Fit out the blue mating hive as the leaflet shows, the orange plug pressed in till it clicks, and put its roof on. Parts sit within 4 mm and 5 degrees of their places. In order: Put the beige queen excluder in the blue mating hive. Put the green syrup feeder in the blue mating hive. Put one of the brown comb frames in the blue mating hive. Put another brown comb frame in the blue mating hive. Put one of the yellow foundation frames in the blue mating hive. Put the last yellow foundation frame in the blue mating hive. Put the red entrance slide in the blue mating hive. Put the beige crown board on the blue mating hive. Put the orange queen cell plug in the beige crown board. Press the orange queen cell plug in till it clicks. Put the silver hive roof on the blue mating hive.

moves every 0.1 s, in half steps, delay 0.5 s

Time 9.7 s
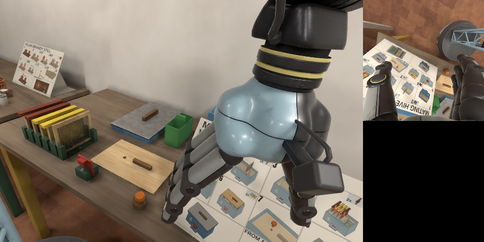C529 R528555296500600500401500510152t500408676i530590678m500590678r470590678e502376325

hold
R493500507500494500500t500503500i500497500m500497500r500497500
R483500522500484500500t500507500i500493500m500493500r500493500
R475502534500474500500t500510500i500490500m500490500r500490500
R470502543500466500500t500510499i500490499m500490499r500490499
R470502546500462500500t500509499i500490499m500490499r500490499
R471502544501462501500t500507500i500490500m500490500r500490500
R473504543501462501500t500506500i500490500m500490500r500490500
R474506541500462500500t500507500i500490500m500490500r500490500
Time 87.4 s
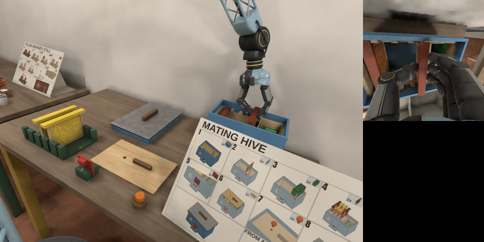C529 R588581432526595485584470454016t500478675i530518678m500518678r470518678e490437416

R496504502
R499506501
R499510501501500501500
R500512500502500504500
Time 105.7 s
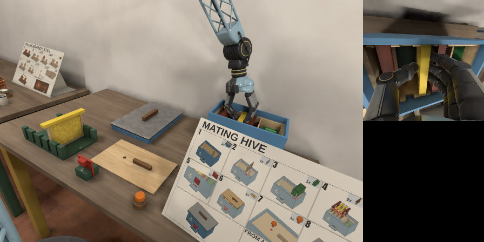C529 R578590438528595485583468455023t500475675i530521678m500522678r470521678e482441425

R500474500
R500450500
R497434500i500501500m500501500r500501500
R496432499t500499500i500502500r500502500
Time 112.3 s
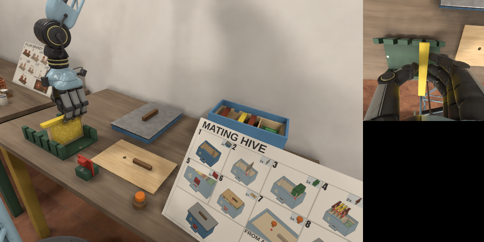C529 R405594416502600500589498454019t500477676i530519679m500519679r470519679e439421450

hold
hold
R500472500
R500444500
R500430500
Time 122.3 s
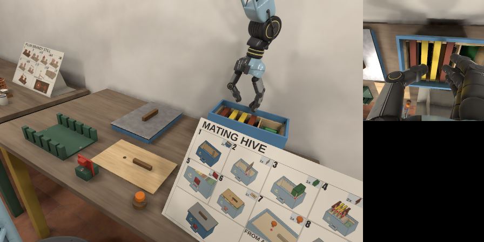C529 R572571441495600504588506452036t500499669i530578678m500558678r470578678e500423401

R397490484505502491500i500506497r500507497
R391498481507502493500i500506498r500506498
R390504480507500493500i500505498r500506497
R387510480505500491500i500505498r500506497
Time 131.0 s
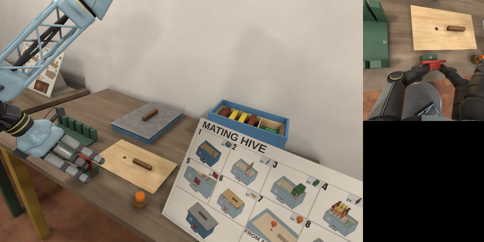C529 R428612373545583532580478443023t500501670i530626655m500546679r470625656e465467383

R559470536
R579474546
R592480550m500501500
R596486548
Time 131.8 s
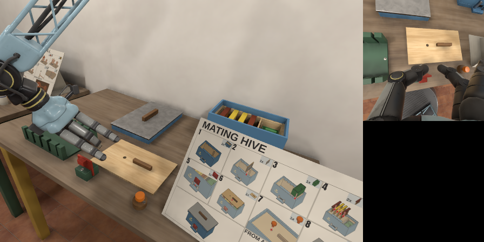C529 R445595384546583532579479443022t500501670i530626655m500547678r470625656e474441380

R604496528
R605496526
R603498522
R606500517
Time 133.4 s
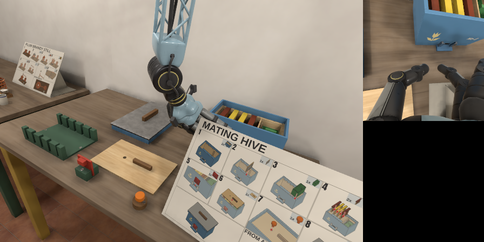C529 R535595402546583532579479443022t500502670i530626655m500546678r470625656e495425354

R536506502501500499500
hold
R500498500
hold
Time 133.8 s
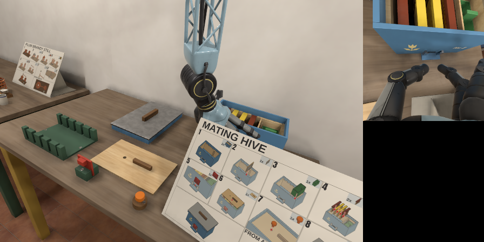C529 R554597402545583531579479443022t500502670i530626655m500546678r470625656e499431348

hold
hold
hold
hold
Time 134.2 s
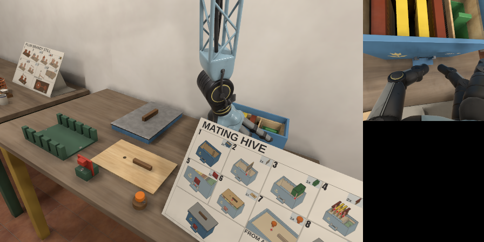C529 R561598402546583532579479443022t500502670i530626655m500546678r470625656e500434346

Rt500496502m500502501
Rt500475511m500513503r500501499
Rt500446514i500499501m500528503
Rt500418505m500536499r500500499
Rt500431497m500530497
Rt500453491i500499501
Rt500477492r500503497
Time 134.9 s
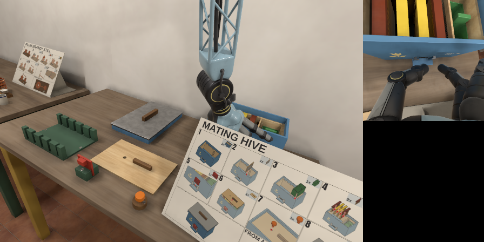C529 R561598402546583532579479442032t500496674i530626655m500551679r470625657e500434346

Rt500489496r500503497
Rt500495498r500503497
R483498501t500501499m500496500r500504496
R455498500501500501500t500506500m500493500
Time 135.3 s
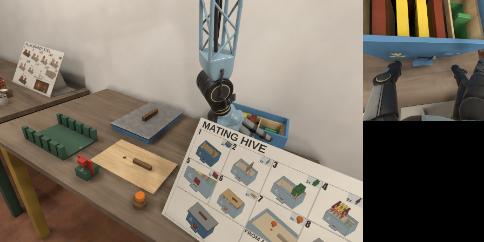C529 R561598402546583532579479442152t500414679i530625657m500590678r470621661e500434346

R424496504t500509500m500491500
R404496511501498501500t500510499m500490499
R395496519503498503500t500510499m500490499
R392494522503498503500t500508500m500490500
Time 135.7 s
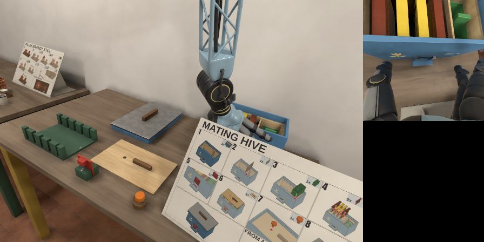C529 R560598402546583532579479443152t500409676i530625657m500589678r470619662e500433346

R395494519503498503500t500506500m500490500
R393494517503498503500t500506500m500489500
R392494513503498503500t500507500m500489500
R393492506503498503500t500508499m500489500
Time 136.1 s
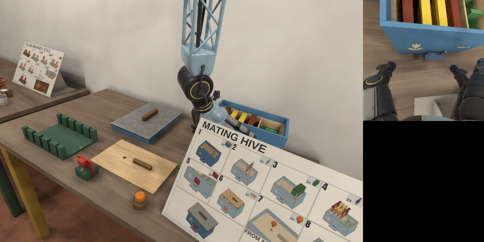C529 R541597404544583534580481443132t500421676i530625657m500576678r470619662e498429349

R392492501503496503500t500508499m500489500
R393492493503496503500t500508500m500489500
R393494488504498504500t500508500m500489500
R394494481504498504500t500509500m500489500
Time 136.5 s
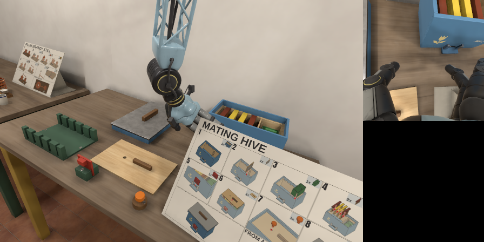C529 R515595407543583536581483443109t500429676i530625657m500561678r470619662e494426355

R396494472504498504500t500510500m500489500
R399494463504498504500t500510500m500488500
R401498455503498503500t500509500m500488500
R405500447503496503500t500509500m500488500
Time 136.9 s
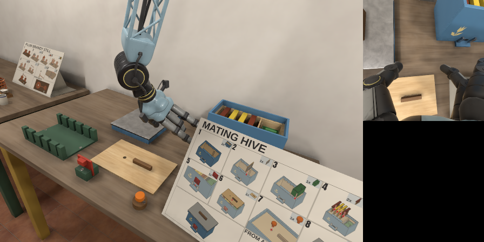C529 R495594406540583539582486445089t500437676i530625657m500550678r470619662e492425359

R407500442503496503500t500510500m500495500
R413500436506498502500t500511500m500496500
R417504431t500512500
R422508425503498503500t500512500m500498500
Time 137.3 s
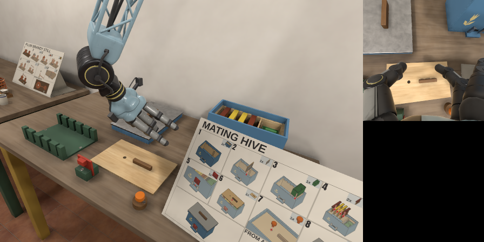C529 R473592399538583542583489445064t500448676i530625657m500536678r470619662e491429360

R425512422503498503500t500502499m500496499
R427514419503498503500t500510497i500497502m500482494r500503498
R432518423503498503500t500503500i500500499m500500501r500505495
R440526435t500504501i500501499m500505502
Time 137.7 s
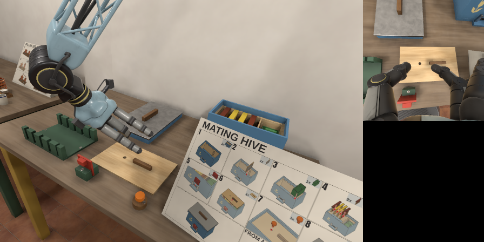C529 R454592385536582545584492447046t500460676i530625657m500529678r470619662e492438360

R451532453501500501500t500500501m500505502r500503497
R460534473501500501500t500502500m500504500
R474526487
R487514496
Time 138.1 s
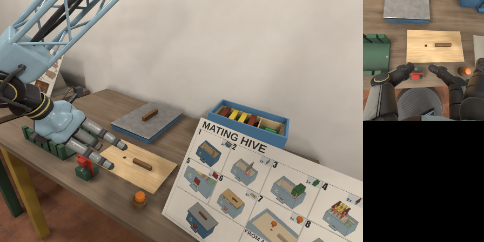C529 R439595369533582547585495448027t500468675i530622659m500518675r470621660e492454358

Rt500501500
hold
hold
hold
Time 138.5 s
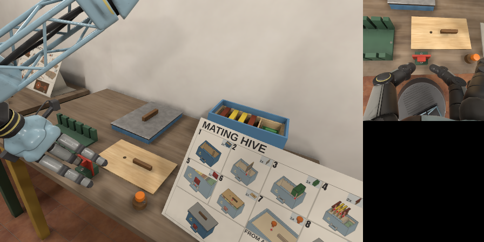C529 R430601362533582548585496448034t500470676i530625657m500527678r470624657e489468358

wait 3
R506514508501498499500
R512526516503496500500
R514526518
R511520515
R506518514
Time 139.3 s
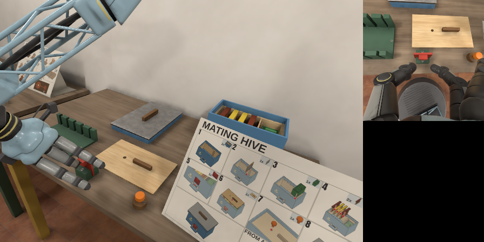C529 R430602362533582547585496448034t500470675i530625657m500528678r470624657e489469358

R505516512
R505516512
R506514511
R503508505
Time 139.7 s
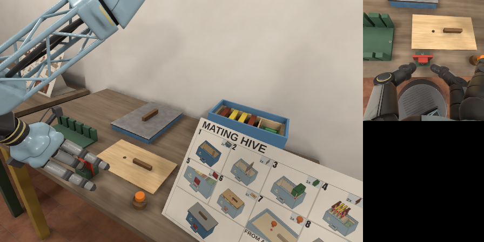C529 R432607365532581549586497449034t500470675i530625657m500528678r470624657e488470358

hold
hold
hold
hold
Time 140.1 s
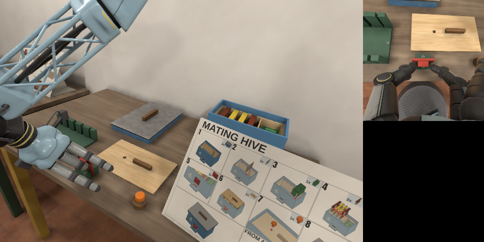C529 R433610368532581549586497449034t500470675i530625657m500528678r470624657e488471359

Rt500503500m500497500
Rt500504500m500496500
Rt500504500
Rt500504500m500496500
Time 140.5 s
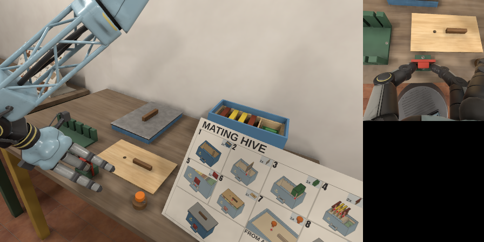C529 R434610368532581549586497450033t500471675i530625657m500527678r470624657e488471359

Rt500503499m500494498
Rt500514495i500495504m500478492r500495505
Rt500524490i500493506m500464483r500493506
R500500500t500528488i500493506m500461480r500493506
Rt500529487i500492506m500461480r500490508
Ri500492506r500494505
Ri500492506r500496503
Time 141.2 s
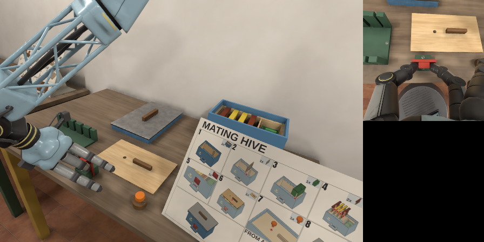C529 R434610368532581549586497450026t500473676i530624658m500523677r470624658e488471359

Ri500492505r500497502
Ri500492505
Ri500513490r500507495
Ri500515489r500509493
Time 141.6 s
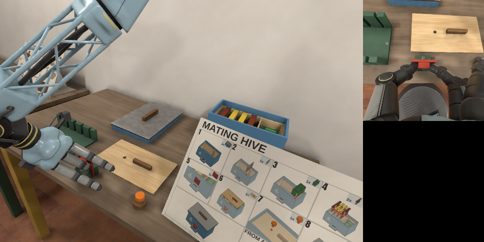C529 R434610368531581549587497450025t500473676i530614666m500522677r470612668e488471359

Ri500515489r500508494
Ri500509492r500506495
hold
Rr500506495
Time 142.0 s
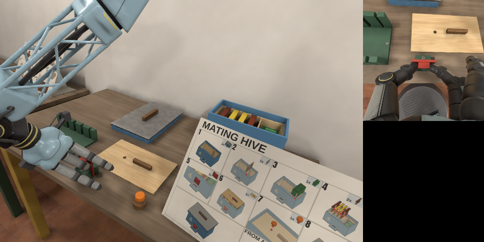C529 R434610368531581549587497450025t500473676i530606671m500522677r470609670e488471359

Rr500506495
hold
hold
hold
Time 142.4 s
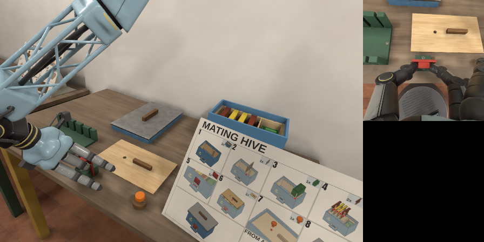C529 R434610368531581549587497450025t500473676i530625657m500522677r470617663e488471359

R499492499
R498484496
R498470496
R497460497
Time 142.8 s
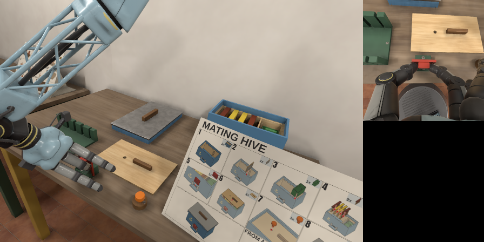C529 R434610368531581549587497450025t500473676i530626655m500522677r470623659e488471359

R499458499
R500466500
R501480501
R500492500500500500500
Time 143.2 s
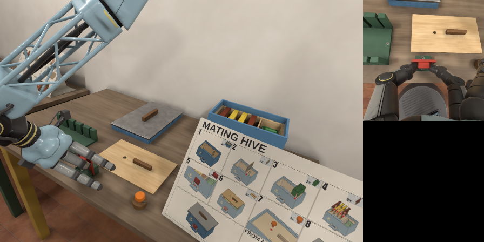C529 R433606368531581549587497450025t500473676i530626655m500521677r470623658e488468359

R500500500
hold
hold
hold
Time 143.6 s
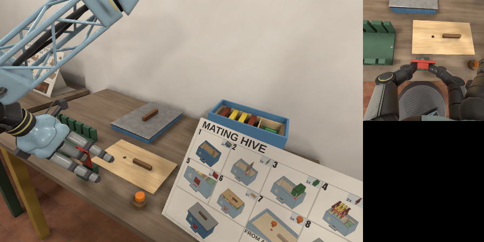C529 R433600368532581549586497450024t500473676i530626655m500520675r470623658e489463359

R506474511
R514448523
R528434544
R543434560
R555436570
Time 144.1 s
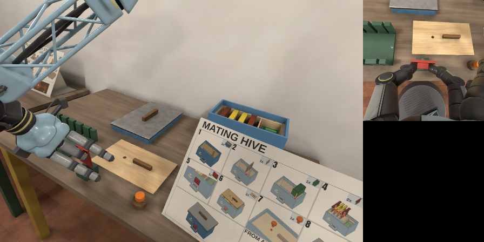C529 R433601368532581549586497450024t500473676i530626655m500520675r470623658e490463359

R561442570
R566448570500498500500
R573454568
R580460566
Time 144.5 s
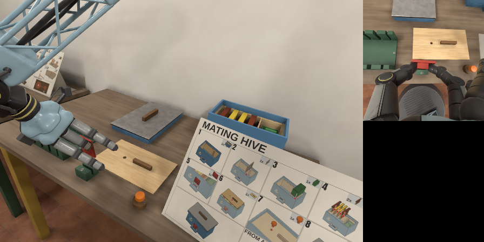C529 R439588376532581549586497450023t500473676i530626655m500520675r470623658e491445360

R586464560
R591470554499498499500
R595474547
R599480540
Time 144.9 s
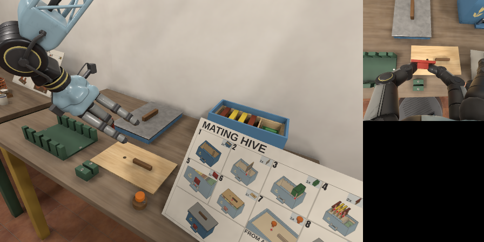C529 R453577391532581549587496450023t500473676i530626655m500520675r470623658e491422359

R603484535
R608490526
R609498519500498500500
R610504509
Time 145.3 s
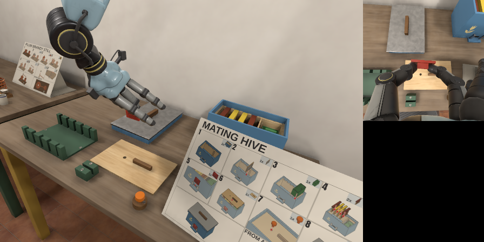C529 R472570403532581549587496451023t500473676i530626655m500520675r470623658e491407354

R608508502
R609514495
R607520491500500500500
R605524484
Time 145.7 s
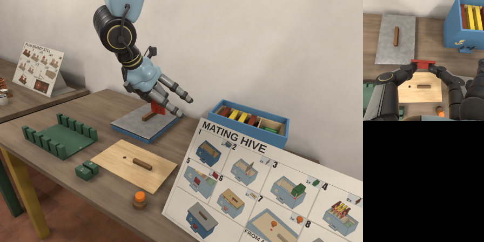C529 R492568409531581549587496451023t500473676i530626655m500519675r470623658e494402347

R604528480500498500500
R601532474
R598536472
R595542469
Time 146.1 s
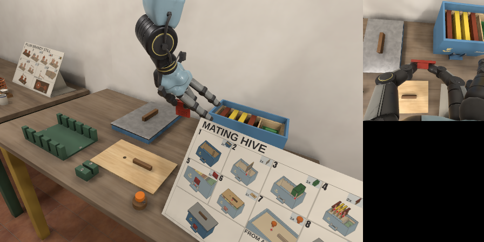C529 R518572410531582549588496452023t500473676i530626655m500519675r470623658e500406337

R592546469
R590552471
R585556474
R568554483
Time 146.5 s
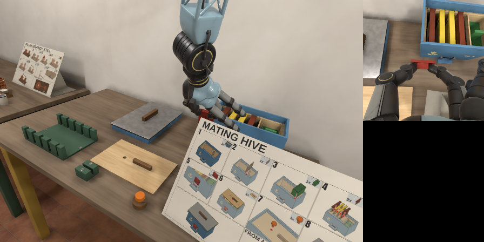C529 R540578405530582549588496453023t500473676i530626655m500519675r470623658e507416326

R549544490
R525524499500500497500
hold
hold
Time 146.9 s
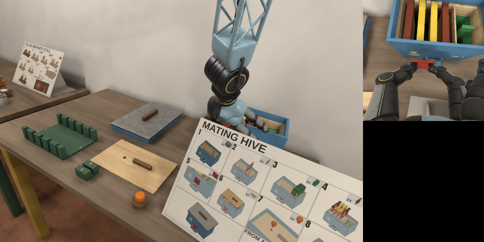C529 R558588399530582549588496453023t500473676i530626655m500519675r470623658e512433314

R497500500
hold
hold
hold
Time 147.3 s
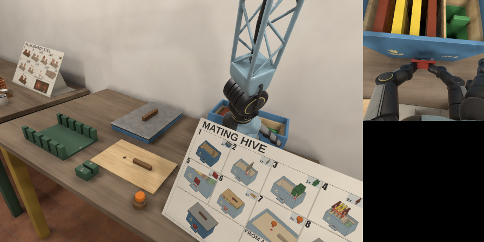C529 R567596397530582549588495453023t500473676i530626655m500519675r470623658e513442311

hold
hold
Re502498504
Re501496511
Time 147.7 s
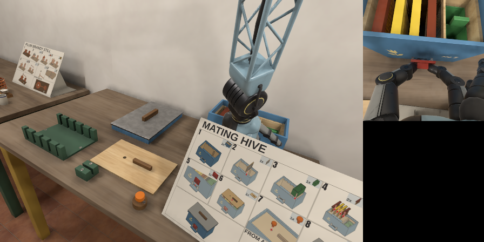C529 R567596397531582549588495453023t500473676i530626655m500519675r470623658e513441311

Re499494516
Re497492519
Re497494519
Re497492519
Re498494520
Re498494517
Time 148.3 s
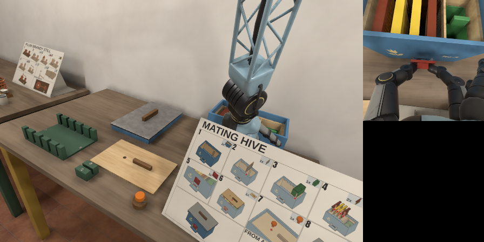C529 R567596397531582549588495453023t500473676i530626655m500519675r470623658e512441313

Re498496509
Re500496506
hold
hold
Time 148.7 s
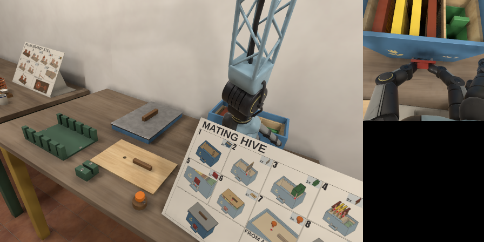C529 R567596398531582549588495453023t500473676i530626655m500519675r470623658e511439317

hold
R503506505504498498500
R503510511508496497500e508530475
R503512511511498497500e504532477
